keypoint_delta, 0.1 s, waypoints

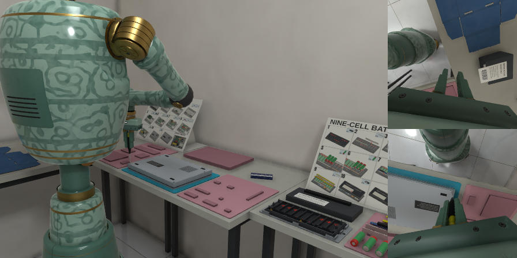R -278 391 1376, 1 100 1, -95 0 32, 12. L -641 307 1475, 0 100 1, -25 -1 97, 22. Base. Camera 506, 0 22 97, 100 -1 0

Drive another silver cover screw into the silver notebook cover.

R501501501485501496513501500 L501500500499500499499499499 B501500500
